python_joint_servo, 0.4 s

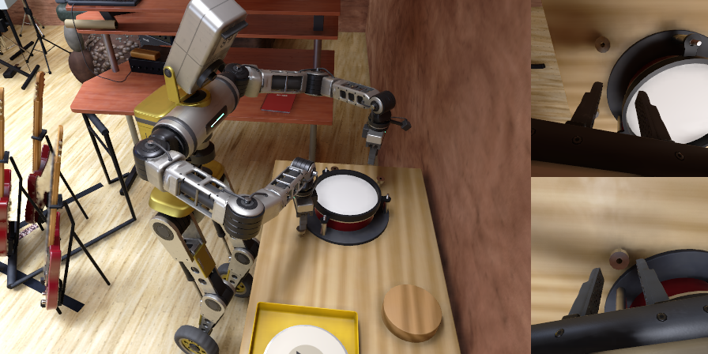R joints 84 15 -102 100 82 -77 -126, 378 -1 75, 0 1 -100, -54 84 1, 43. L joints 71 44 -62 79 -106 101 32, 521 292 157, 0 0 -100, 4 -100 0, 43. Torso joints 448. Base. Camera 691 -867 1060, -34 67 -66, 91 42 -3
right.servo_j([1.466, 0.266, -1.780, 1.745, 1.428, -1.349, -2.207])
right.gripper.move(0.043)
left.servo_j([1.232, 0.775, -1.081, 1.383, -1.854, 1.761, 0.565])
left.gripper.move(0.043)
torso.move(0.448)
base.move(0.000, 0.000, 0.000)

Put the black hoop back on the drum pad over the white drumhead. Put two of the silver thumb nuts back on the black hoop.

left.servo_j([1.190, 0.713, -1.098, 1.109, -1.922, 1.633, 0.606])
